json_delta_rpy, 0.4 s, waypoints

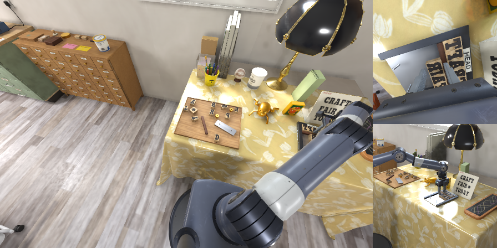R 579 -440 54, 1 0 -100, 99 -11 1, 46. Base. Camera 10 170 751, 54 15 -83, 26 -96 0

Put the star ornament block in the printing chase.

{"arm": {"position": {"x": 2.2, "y": 62.6, "z": 12.2}, "rotation": {"roll": -0.3, "pitch": 0.2, "yaw": 0.3}, "grip": 0.49}, "base": {"forward": -0.1, "left": -0.2, "turn_left": 0.0}}
